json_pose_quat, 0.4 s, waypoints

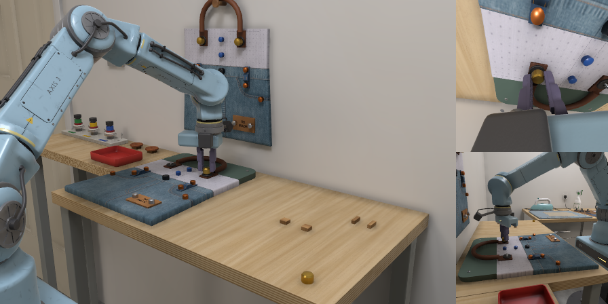R 650 81 43, 0 0 -100, -42 91 0, 18. Camera -172 -667 393, 74 62 -27, 64 -77 -1
{"arm": {"position": [0.650, 0.081, 0.043], "rotation": [0.001, -0.214, 0.977, 0.000], "gripper": 0.018}}

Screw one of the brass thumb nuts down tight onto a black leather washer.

{"arm": {"position": [0.648, 0.079, 0.043], "rotation": [0.000, 0.018, 1.000, 0.000], "gripper": 0.000}}
